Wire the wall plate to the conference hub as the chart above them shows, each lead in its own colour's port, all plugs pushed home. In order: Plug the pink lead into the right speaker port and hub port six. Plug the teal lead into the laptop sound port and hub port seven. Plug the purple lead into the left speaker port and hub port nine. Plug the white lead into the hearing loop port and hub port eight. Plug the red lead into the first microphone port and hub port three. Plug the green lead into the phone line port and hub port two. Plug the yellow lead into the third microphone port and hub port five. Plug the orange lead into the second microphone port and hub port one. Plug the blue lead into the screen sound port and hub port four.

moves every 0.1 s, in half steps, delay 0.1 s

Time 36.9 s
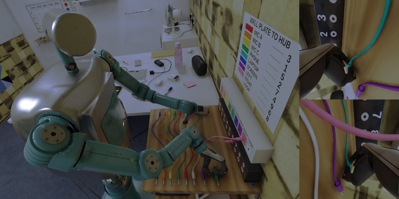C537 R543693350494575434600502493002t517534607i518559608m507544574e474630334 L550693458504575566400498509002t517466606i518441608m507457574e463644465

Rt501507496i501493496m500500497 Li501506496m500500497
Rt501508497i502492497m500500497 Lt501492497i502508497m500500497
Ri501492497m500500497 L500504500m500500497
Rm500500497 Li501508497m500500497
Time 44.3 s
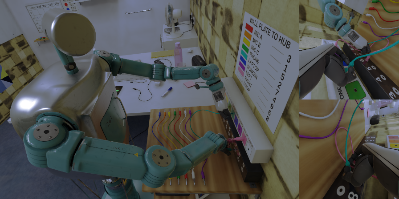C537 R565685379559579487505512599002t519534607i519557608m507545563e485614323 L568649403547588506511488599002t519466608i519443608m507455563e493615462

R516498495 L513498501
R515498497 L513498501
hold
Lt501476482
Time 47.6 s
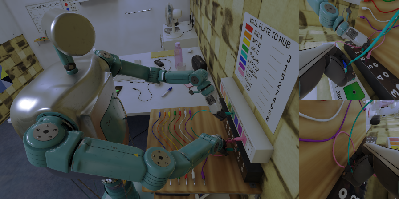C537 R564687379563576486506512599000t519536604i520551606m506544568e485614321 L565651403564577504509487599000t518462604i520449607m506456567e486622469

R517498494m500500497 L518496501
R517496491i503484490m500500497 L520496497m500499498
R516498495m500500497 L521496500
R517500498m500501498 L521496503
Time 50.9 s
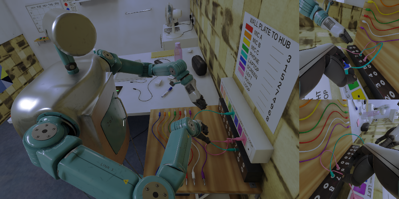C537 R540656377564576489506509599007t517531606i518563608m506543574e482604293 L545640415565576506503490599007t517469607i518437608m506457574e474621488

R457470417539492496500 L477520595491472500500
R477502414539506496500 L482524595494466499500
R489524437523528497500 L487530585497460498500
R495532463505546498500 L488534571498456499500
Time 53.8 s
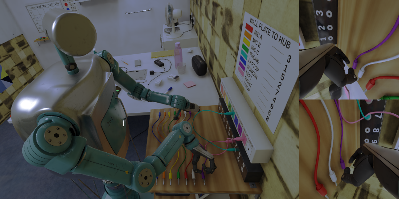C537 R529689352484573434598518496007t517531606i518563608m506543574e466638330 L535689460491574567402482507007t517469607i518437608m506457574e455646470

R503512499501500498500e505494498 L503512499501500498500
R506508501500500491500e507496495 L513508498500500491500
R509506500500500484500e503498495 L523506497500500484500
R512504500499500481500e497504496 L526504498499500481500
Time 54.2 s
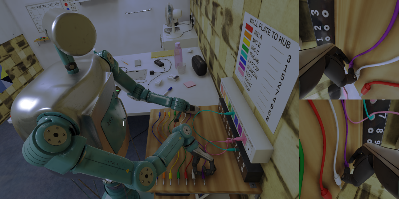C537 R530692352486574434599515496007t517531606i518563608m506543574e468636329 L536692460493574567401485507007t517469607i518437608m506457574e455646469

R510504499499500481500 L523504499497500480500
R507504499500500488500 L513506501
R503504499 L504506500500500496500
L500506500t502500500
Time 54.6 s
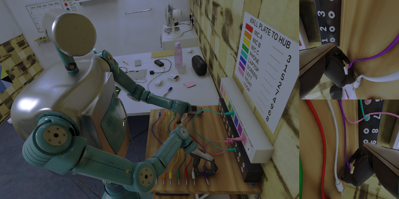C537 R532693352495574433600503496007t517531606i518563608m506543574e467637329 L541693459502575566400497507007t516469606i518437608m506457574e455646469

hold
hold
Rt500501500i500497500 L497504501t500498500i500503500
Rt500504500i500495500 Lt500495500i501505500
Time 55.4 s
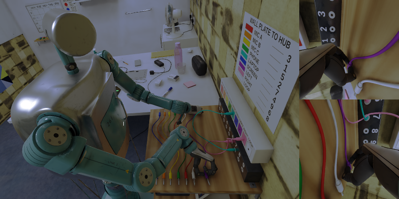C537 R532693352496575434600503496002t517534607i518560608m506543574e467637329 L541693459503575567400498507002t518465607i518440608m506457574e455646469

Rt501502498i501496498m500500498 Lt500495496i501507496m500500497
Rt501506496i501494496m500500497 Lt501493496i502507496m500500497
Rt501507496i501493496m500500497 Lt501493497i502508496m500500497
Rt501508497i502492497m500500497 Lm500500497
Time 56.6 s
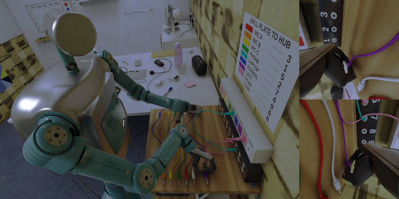C537 R531689353496575434600503497001t518534606i519558608m506543566e467638327 L540690459504575566400497508001t518465606i519442608m506457565e454646470

R423450528501460503500t500504498i501495497m500501498 L422450472501540503500t500497499
R426448525501452503500t500505498e485502437 L425448458501546503500i501505497m500499499
R453436515498448503500t500506498i500494497m500502499e502486435 L450438442500546504500t500495498i501506497
R482422504498446503500t501507497i501493496e515470433 L479428431500544504500t500494497i501507496
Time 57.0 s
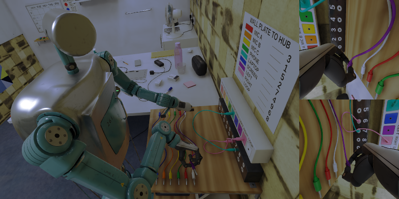C537 R517679358513575436597504525002t518534606i519558608m506544563e462640314 L526679453520575563406496534002t518465606i518442608m506456563e443644483

R505412496499444506500i501492495e523458430 L501424428501542503500t500493497
R519408490499444506500t501508496e525448429 L511422426501538503500i502508495
R525418489498444503500t501509496i502491495e521444429 L516424426501536503500t500494497i501507496
R527432488498446503500t500509496 L520426427501536503500t500497499i501505498
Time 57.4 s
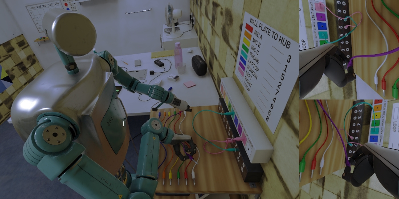C537 R517661358536576445579507561002t518534606i518558608m506545562e466632299 L525663438537575555421494561002t518465606i518442608m506455563e449641484

R526450487498446503500 L522430423501538503500i501504498
R526466487498444503500 L524434420501540503500
R526484487498444503500 L526442416501544503500t500496498i501505497
R531504485499446502500 L528452413501548503500t500495498i501506496
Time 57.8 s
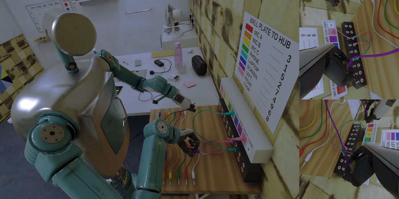C537 R523650356553576462547510588002t518535606i519558608m506545562e467620285 L530648421549576543441492581002t518466606i519442608m506455563e463638478

R545534489499452502500 L529466411501550503500t500494498i501507496
R560560490499458502500 L528478408503552504500t500493497
R566576496499472502500 L533492408503554504500i502508495
R565584497500486500500 L541504410501552503500
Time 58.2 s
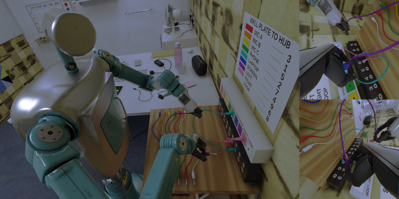C537 R533656354562576482513512598002t518535606i519558608m506545562e466614277 L536640401560576524475489596002t518466606i518442608m506455563e476633469

R564590501 L552518419500544500500t501492497i502509495
R563590503500498500500 L564528430500532500500i501509495
R563582503 L573538451500518500500
R559572501 L576542471
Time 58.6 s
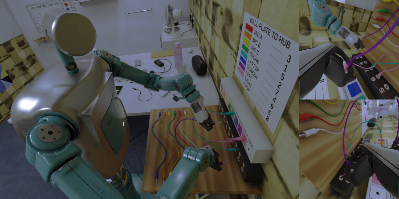C537 R547674354563577486507512599002t518535606i519558608m506545562e470617286 L547643383564577505506488599002t518465606i520442608m506455563e485627459

R547552501 L562534487
R536532502 L542524494
R520514502 L521514500
Rt501505498i501493496 Lt500495498i500507496
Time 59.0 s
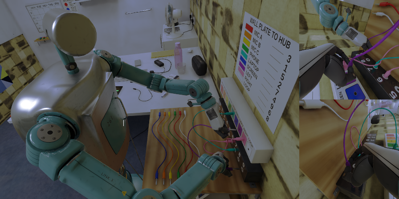C537 R557685354563577486507512599002t518535606i519558608m506545562e476619296 L559649378564577503510488599002t518465606i519442608m506455563e489624452

Rt501503499i500495497 Lt500497499i500505497
L500500500
Rm500500501 Lm500500501
hold
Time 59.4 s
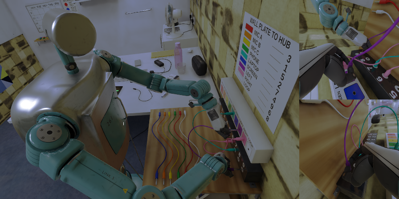C537 R559686354563576486507512599002t518534606i519558608m506545562e476619297 L561650378564577503509488599002t518466607i518442608m506455563e489624452

hold
Rt500504499i501495497
R501500498t500507497i502492495m500499501 L504500500t501493497i502507496
R504498497500498500500t500509497i502491495 L509498500499502502500t501492496i502509495
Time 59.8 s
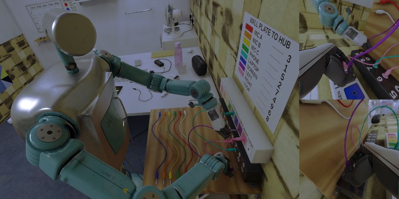C537 R559686354563576486507512599002t518534607i518558608m506545563e476619297 L561650378564577504509488599002t518466607i518442608m506455564e489624452

R505496498t500509496m500500499 L509496500
R504498500500498500500 L506498501500502500500m500500499
R504500500 L504500500
R504500500i501491494 L503500499
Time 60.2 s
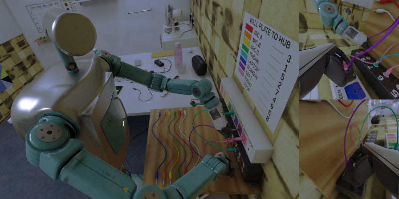C537 R560686354563577487506512599002t518534607i519558608m506545563e477618297 L562650378564577503510488599002t518465606i519442608m506455563e490623451

R504500500 L503500499
L503500499
R505500498 L505500498
R507500499 L507500499
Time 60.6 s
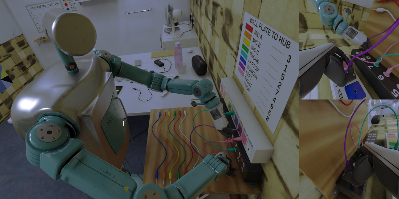C537 R560686354563577487506512599002t518534607i518558608m506545563e477618298 L563650378564577503511488599002t518465606i519442608m506455563e490623451

R507498499 L507500499
R507500499 L507500499
R507500499 L507500499
R506500501 L506500501
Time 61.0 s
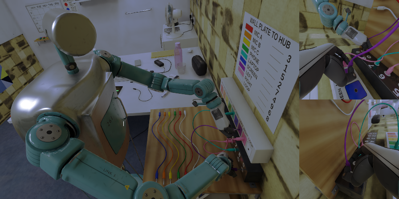C537 R562686353563576487506512599002t518534607i518558608m506545563e478618299 L565650378564577503511488599002t519466606i519442608m506455563e490622450

hold
Ri502490494
Ri502491494
hold
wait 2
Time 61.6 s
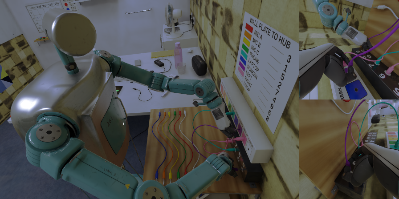C537 R563685354563576487506512599002t519534607i518558608m506545563e478618299 L565650378564577502511488599002t519466606i519442608m506455563e491622450

R501500498501500503500t500510495i502489493 L503500499501500503500t501490495i502511493
R503500499t500511495
R502498501501500503500 L503498499501500503500t500489495
R503498499t500512494i503488492
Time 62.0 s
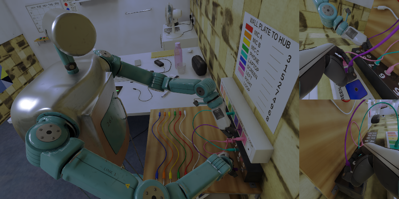C537 R563685354562577487505512599002t519534607i518558608m506545563e478618300 L565650378563578503511488599002t519465606i520442608m506455563e491621449

R503500499499500502500t500515492i503485491 L503500499499500502500i500511493
R504500500499500502500t500512493i503488492 L503500499499500502500
R504500500501500503500t500515492i503486491 L503500499501500503500t500488494i501512492
R504498500501500503500t501517491i504484489 L504498500t501485492i503514491
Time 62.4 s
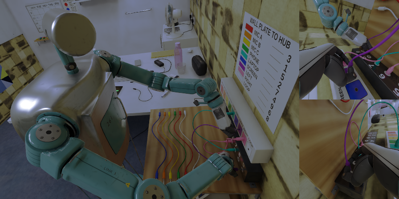C537 R563685354561578487505512599002t519534607i518558608m506545563e479617300 L565650378562579503511488599002t518466607i518442608m506455563e491621449

R504498500t501519489i504482487 L505498498501498503500t502483490i504516489
R507498499499500502500t502521487i505480485 L507498499t502481488i504518487
R507498499t501523485i505478484 L507498499499500502500t502479487i504520486
R509498500 L508500502t502477485i505521484
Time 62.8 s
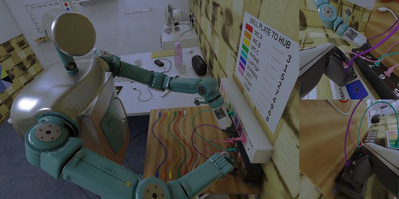C537 R563685354560579487505512599002t519534607i518557608m506545563e479617301 L566649378560580504510488599002t519466607i518442608m506455563e492620448

R510498499 L510500503
R510498499 L511500501
R512498500500502500500 L512498502
R512498500 L512498502
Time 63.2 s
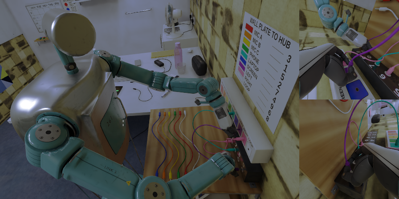C537 R564685353559579487505512599002t519534607i519557608m506545563e479617302 L566649378560580503511488599002t520466607i519442608m506455563e492620447

R513496498500500500500 L513498501
R513496498 L513498501
hold
L511498501
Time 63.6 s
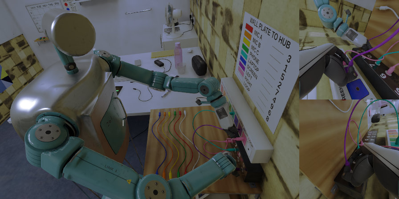C537 R564685353559580487505512599002t519534607i519557608m506545563e480617303 L567649377560580503511488599002t520466607i519443607m506455563e493619446

hold
hold
R505498498t500519489i503483488 L505500503t500481489i503516490
R500500500t500507497i501494497 L502500501t500493497i501506497
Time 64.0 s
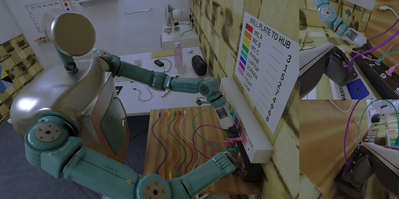C537 R564685353559580487505512599002t519534607i519557608m506545563e480617303 L567649377560580503511488599002t520466607i519443607m506455563e493619446

Rt500499500i500501500 Lt500501500i500499500
Rt500498500 L502500501t500502500
Rt500497500i499502500 Lt500503500i500498500
R500500500t500497501i500503500 L500500500t500503500i500498500
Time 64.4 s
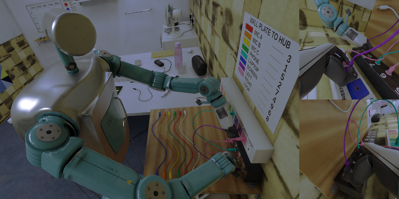C537 R565685353559579487506512599004t519533607i519558608m506545563e480617302 L567649378560580503511488599004t520467607i519441607m506455563e493619447

R491504500499500497500t500497500e498496487 L490504501499500497500i500498500
R481506501498500495500t498504499i500496500m500498512e493496476 L477506503501500494500t497496499i500502500m500501512
R478506499499502493500t498506499e489500475 L475508504499498493500t497494499i500504500
R481504501501502494500t499506499i500494500e488504480 L477504503499498493500
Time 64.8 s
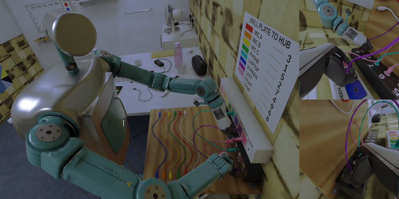C537 R563686353561578486506513599006t519531607i519560608m507544565e479617300 L565650378562579503510488599006t520469607i519440608m506456565e491621449

R488504500t501502498i501497498m500501503 Lt500498499i500502499
R495502502t501507495i502492494m500501498 L495502502t501492495i501508495m500500498
Rt502512493i503488492m500500497 L500500500t502486491i503513491m500500497
Rt500508496i501492496m500500497 Li503512493m500500497
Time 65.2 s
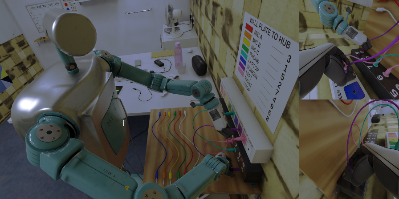C537 R560686354563576486507512599000t518537605i519554607m507544573e478617297 L562651378564577504509488599000t518463605i519444607m507457573e489624451

Rt500506497i501494497m500500497 Li503513493m500500497
Ri501494497m500500497 Lt501490495i502510495m500500497
R503498499m500500497 L503498499t501494498i501506498m500500497
R507498499t501506498m500500497 L505498498t501495498m500500497
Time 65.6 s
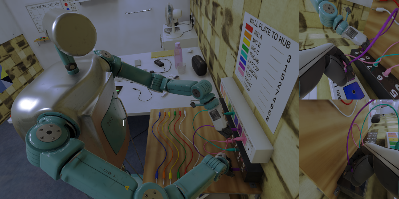C537 R560686354563577486507512599000t518537605i519553607m507544570e477617297 L562651378564577504509488599000t518461604i519446606m507456570e489624451

R510498499 L510498499t501494497i501507497m500500497
R514498499t501508497i502492496m500500497 L514498499t501491496i502509496m500500497
R516498500t501510496i502490495m500500497 L515498497t501489495i502510495m500500497
R518498501t501511494i502489493m500500497 L517500498t501488494i502511494m500500497
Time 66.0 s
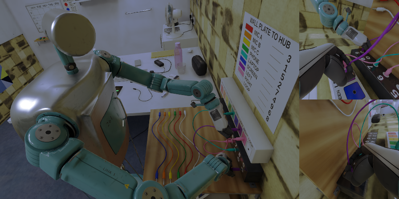C537 R561686354563577486507512599000t519538605i521553607m507544566e478617298 L563651378564577503509488599000t519462605i520446607m507456566e490623450

R517498498t501513493i501488492m500501498 L518500501t501486492i501513492m500499498
R517498494t501515492i502486491 L518498505t501484491i502514491
R518496496m500501499 L520498502m500499499
R518496501 L520498497
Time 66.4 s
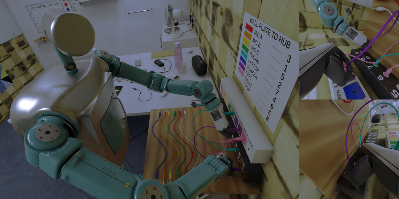C537 R561687353563577486507512599000t519538604i519552606m507544563e478617299 L563651378564577503510488599000t518461604i519446606m507456563e490623450

R517496498 L521498500t501485492
R519496495 L520498504
R520498497 L522498501
R522498501 L524498497
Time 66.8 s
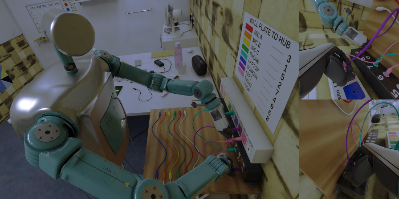C537 R562687353563577486507512599000t519538604i520552606m507545563e478617300 L564651378564577503510488599000t519461603i520447605m507455563e490623450

R521498500 L525498500
R521496496 L529498502
R522498498 L531498501
R521498500 L527498497
